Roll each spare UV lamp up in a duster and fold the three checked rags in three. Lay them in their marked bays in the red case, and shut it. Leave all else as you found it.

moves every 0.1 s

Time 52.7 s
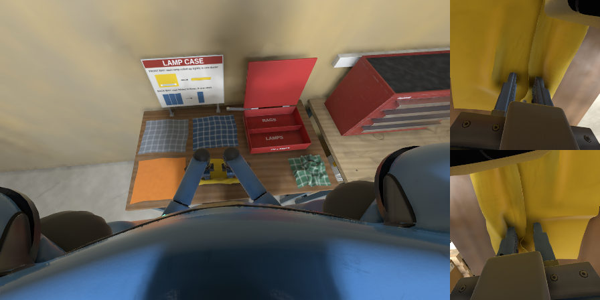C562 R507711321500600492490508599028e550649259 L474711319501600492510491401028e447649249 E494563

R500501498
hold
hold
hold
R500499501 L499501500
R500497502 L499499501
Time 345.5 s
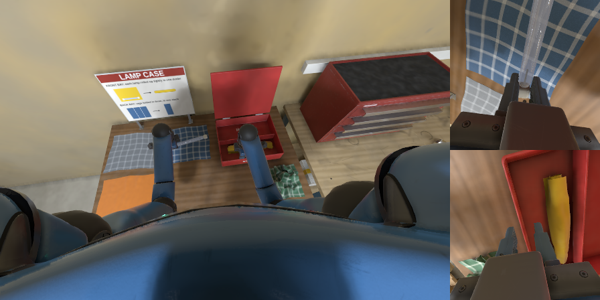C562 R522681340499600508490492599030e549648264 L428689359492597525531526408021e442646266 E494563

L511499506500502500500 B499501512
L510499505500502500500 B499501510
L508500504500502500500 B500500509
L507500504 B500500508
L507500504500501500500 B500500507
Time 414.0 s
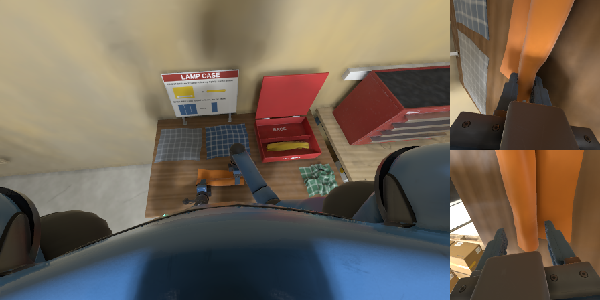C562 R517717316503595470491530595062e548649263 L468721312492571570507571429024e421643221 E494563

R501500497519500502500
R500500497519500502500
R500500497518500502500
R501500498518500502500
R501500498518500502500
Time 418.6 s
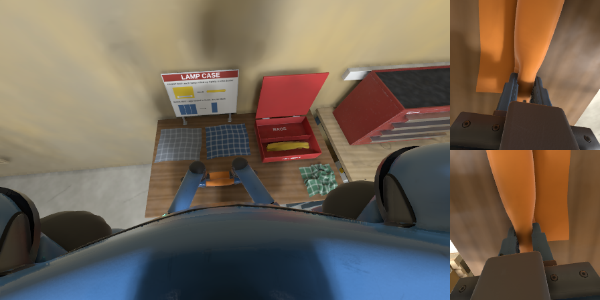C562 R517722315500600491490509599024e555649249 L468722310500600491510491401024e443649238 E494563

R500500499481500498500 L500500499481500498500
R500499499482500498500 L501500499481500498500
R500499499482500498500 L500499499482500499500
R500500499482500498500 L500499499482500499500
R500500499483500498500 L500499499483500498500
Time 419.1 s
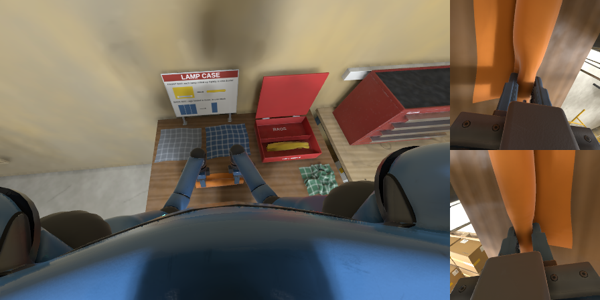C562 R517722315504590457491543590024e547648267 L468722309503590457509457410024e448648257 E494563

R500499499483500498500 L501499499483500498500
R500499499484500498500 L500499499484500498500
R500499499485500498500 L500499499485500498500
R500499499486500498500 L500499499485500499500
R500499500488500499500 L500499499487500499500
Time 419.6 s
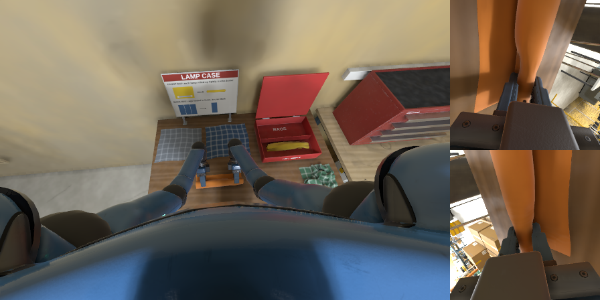C562 R517722314507574433493568573024e540643285 L468722309506573432507432427024e451643277 E494563

R500499500493500499500 L500498500493500499500
L500499500498500500500
R500499499500500500500
hold
hold
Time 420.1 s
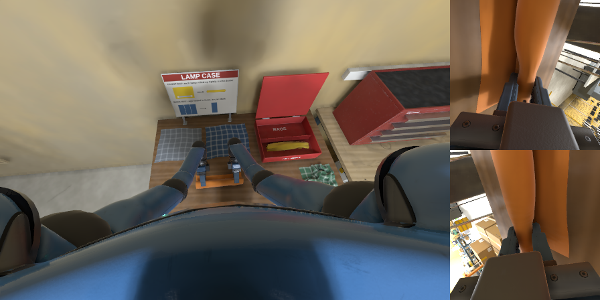C562 R517721314507571430493571570024e538641291 L468721309506571430507429430024e452640282 E494563

hold
hold
R500500500 L500500500500500500510
L500500499500500500505
L500499499
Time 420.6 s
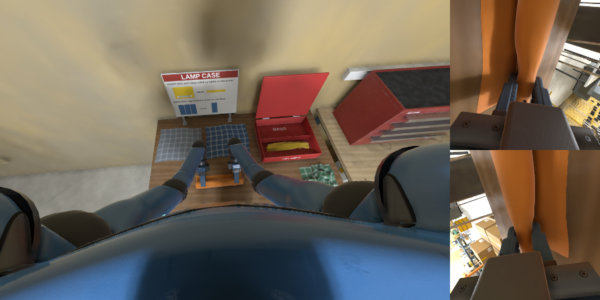C562 R517722314507571430493571570024e538641290 L468722309506571430507429430032e452640282 E494563

hold
hold
hold
hold
hold
hold
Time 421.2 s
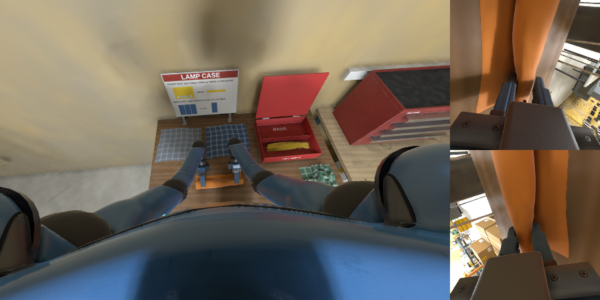C562 R517722314507571430493571570024e538641290 L468721309506571430507429430029e452640282 E494563

L500495504500500500514
L500491508501500500527
L499491509508500501500
L499493506515500502533
L500494501518500502500
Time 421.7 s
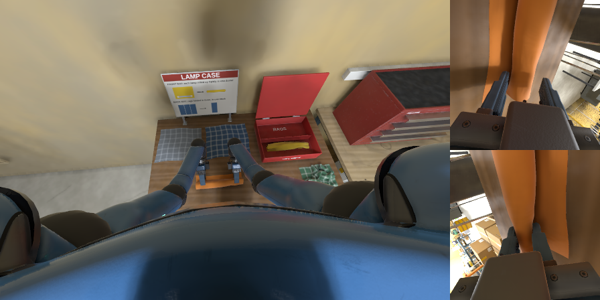C562 R517722314507571430493571570024e538641290 L468718312505579438508438422058e451643274 E494563

L500497498518500501500
L500498496518500501500
L501499497518500502500
L500500498518500502500
L500500499518500502500
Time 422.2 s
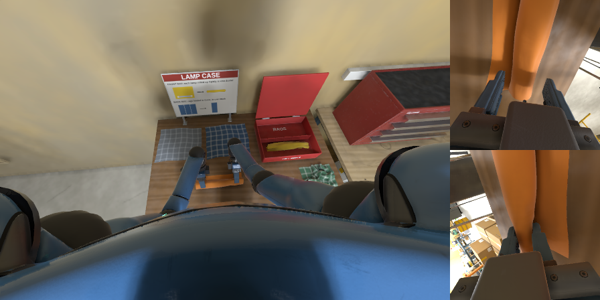C562 R517722314507571430493571570024e538641290 L468717311502595469510469405062e447649253 E494563

L500499498519500502500
L500499497519500502500
L501500497518500501500
L501500498518500501500
L500500498518500502500
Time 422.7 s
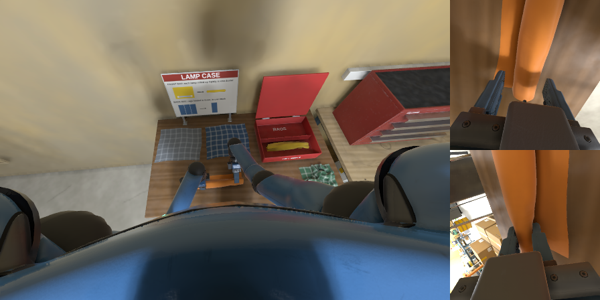C562 R517722314507571430493571570024e538641290 L468716310499600505510505401062e441648233 E494563

L500501498518500502500
L500501497519500502500
L500501497519500502500
L500501498518500501500
L500501498518500501500
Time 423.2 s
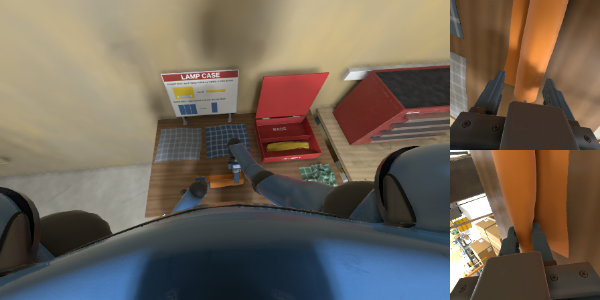C562 R517722314507571430493571570024e538641290 L468717309496592539509539408062e430645220 E494563

L500504500518500502500
L500507502519500502492
L499507504519500502500
L499506504517500502500
L500505505510500501500
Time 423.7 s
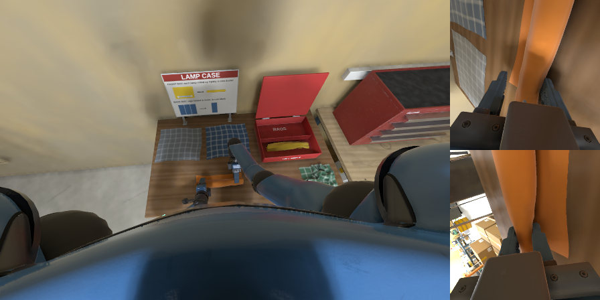C562 R517722314507571430493571570024e538641290 L468720310492573568507568427054e420642220 E494563

L500505505504500500492
L500503504
L500501502500500500492
hold
L499500501
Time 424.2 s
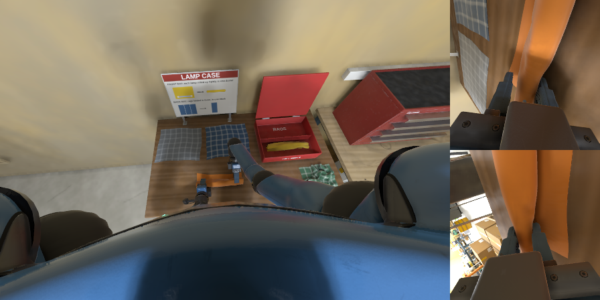C562 R517722314507571430493571571024e538641290 L468721311493571570507571430038e421643221 E494563

hold
hold
R500500500500500500500 L500499499500500500492
hold
L500500500500500500492
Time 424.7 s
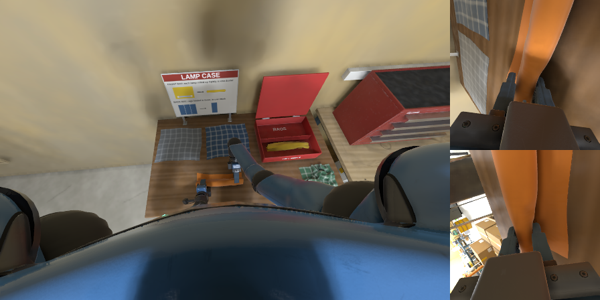C562 R517722314507571430493571570024e538640291 L468721312493571570507571430030e421643221 E494563

hold
L500500500500499500492
hold
R501500499
hold
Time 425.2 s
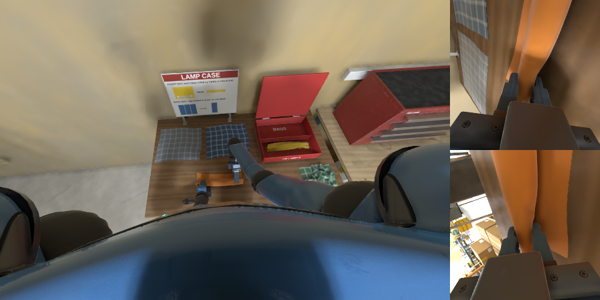C562 R517721314507571430493571570024e538640291 L468722311492571570507571430024e421643221 E494563

hold
R500500499500500500510
R500500499500500500505
L500499501
hold
hold
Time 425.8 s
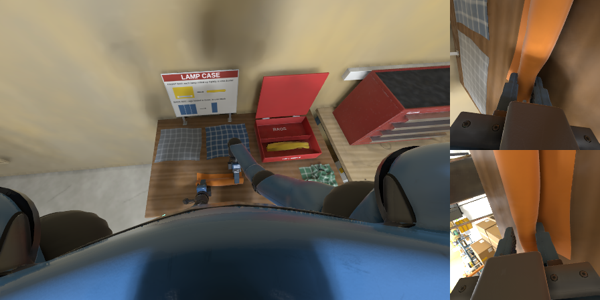C562 R517722314507571430494571570029e538641290 L468721312492571570507571430024e422643221 E494563

hold
hold
hold
R500495505500500500514
R499491509501500500527
R499490508508500501500
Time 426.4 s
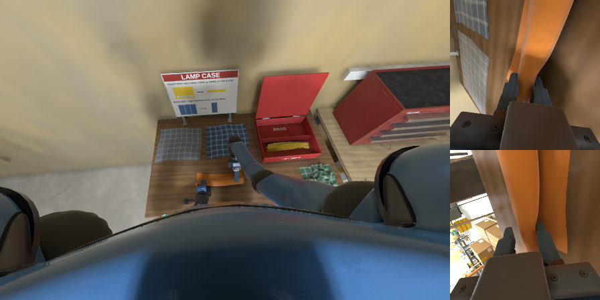C562 R517719317507572431493569572043e538640291 L468721312492571570507571430024e422643221 E494563

R500492505515500501526
R500495501518500502500
R500497498519500502500
R501498497518500502500
R500499497518500502500
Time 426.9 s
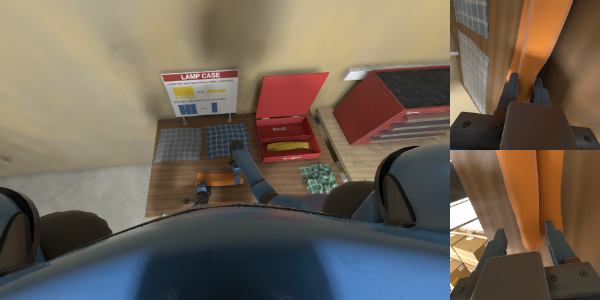C562 R517717317504592460491540591062e545647271 L468721312492571570507571430024e421643221 E494563

R500500498518500502500 L500500500
R500500498518500502500
R500499498518500502500
R500499497518500502500
R501500497519500502500
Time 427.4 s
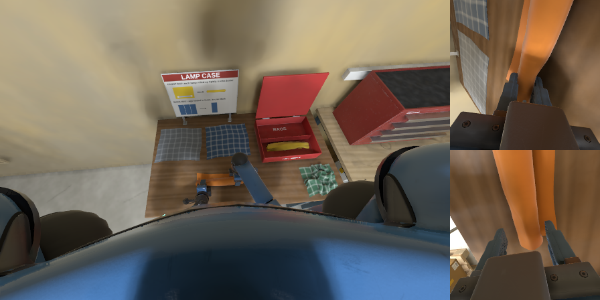C562 R517716316500600494491506599062e554649251 L468721312492571570507571430024e422643221 E494563

R501501497519500502500
R500501498518500502500
R500500498518500501500
R500500498518500502500
R501501498518500502500
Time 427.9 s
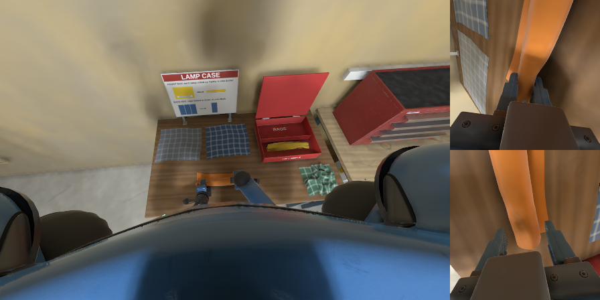C562 R517717314497596529491471595062e566646236 L468721312492571570507571430024e422643221 E494563

R501501497519500502500
R500501498519500502500
R501504500518500502500
R501507502518500502492
R500508504519500502500
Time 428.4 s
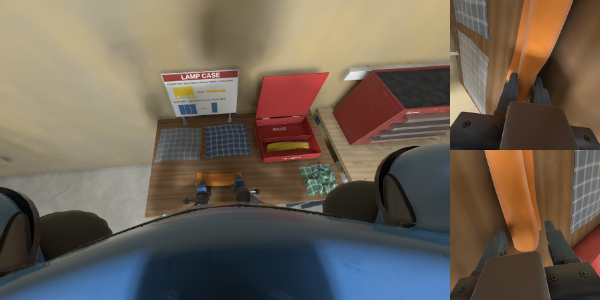C562 R517719315494579561492439579062e579642233 L468721312492571570507571430024e421643221 E494563

R499507505517500502500
R499505505510500501500
R499504505504500500492
R499504505
R500501502500501500492
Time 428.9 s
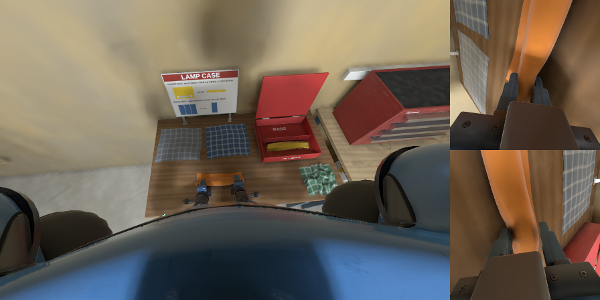C562 R517721317493571571493429570039e580643237 L468721312492571570507571430024e421643221 E494563

hold
R501500502500500500497
hold
hold
hold
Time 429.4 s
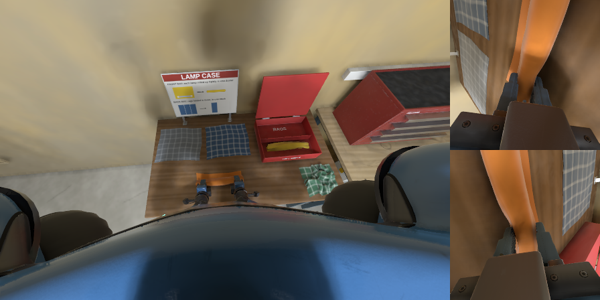C562 R517721317493571570493429570035e580643236 L468721312492571570507571430024e421643221 E494563

R500500499
hold
R500500500500500500492
hold
hold
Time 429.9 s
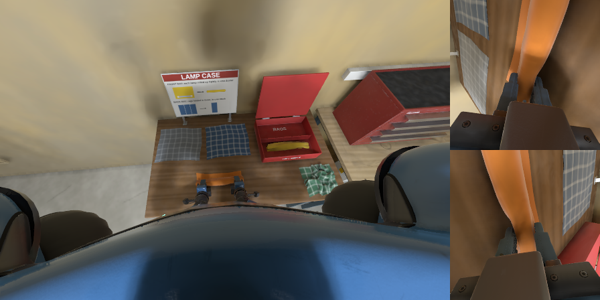C562 R517722317493571571493429570027e580643236 L468721312492571570507571430024e421643221 E494563

R500500500500500500492
R500500500500500500492
hold
hold
R500499500500500500492
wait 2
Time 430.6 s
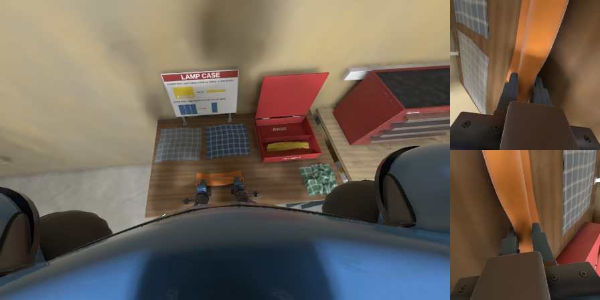C562 R517721317493571570493429570024e580643236 L468721312492571570507571430024e421643221 E494563

R500500500499500500500 L500500500499500500500
R500500500494500500500 L500500499494500499500
R500501499489501499500 L500500499489500499500
R500500499486501498500 L500500499486500499500
R500500499485500499500 L500501499484500498500
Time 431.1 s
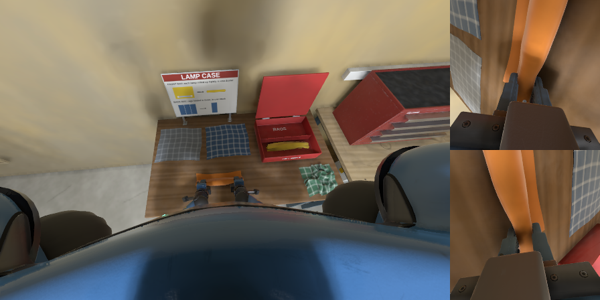C562 R517722316495580559492440580024e577643234 L468722311493580559508560420024e425643220 E494563

R500500500484500499500 L500501500484500498500
R500500500483500498500 L500500499483500498500
R500500499483500498500 L500500499482500498500
R500500499483500499500 L500500499482500499500
R500500499482500499500 L501500499482500499500
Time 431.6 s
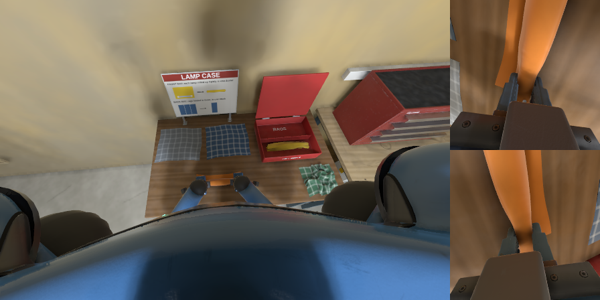C562 R517722316497595531491469595024e566646236 L468722311496595531509531405024e435646224 E494563

R500500499481500498500 L501500499481500498500
R499500499481500498500 L500500499481500498500
R499500499481500498500 L500500499481500498500
R500500499481500498500 L500500499481500498500
R500500499481500498500 L500499499481500498500
